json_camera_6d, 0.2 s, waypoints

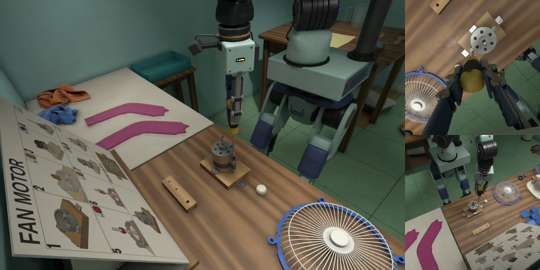R 78 -58 586, 8 78 62, -16 -60 78, 31. Base. Camera 1338, -10 -77 -63
{"arm": {"position": [0.078, -0.058, 0.586], "rotation": [-0.984, 0.158, -0.080, -0.161, -0.604, 0.781], "gripper": 0.031}, "base": [0.000, 0.000, 0.000]}

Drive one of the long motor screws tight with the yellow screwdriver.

{"arm": {"position": [0.078, -0.059, 0.588], "rotation": [-0.774, 0.430, -0.464, -0.629, -0.435, 0.645], "gripper": 0.020}, "base": [0.000, 0.000, 0.001]}
